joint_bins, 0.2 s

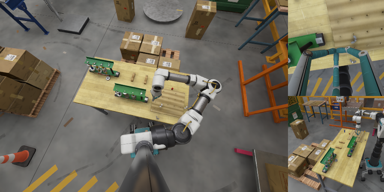R joints 85 53 -81 127 -91 96 45, 349 -146 157, 0 0 -100, -87 -48 0, 0, tips 0 -4 200, 6 3 200, -4 3 200. Torso joints 407. Base. Camera 43 -15 1046, 36 -4 -93, -13 -99 0

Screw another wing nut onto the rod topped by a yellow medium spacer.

121 142 124 136 119 122 67 0 128 128 128 128 128 128 128 128 128 128 128 128 128
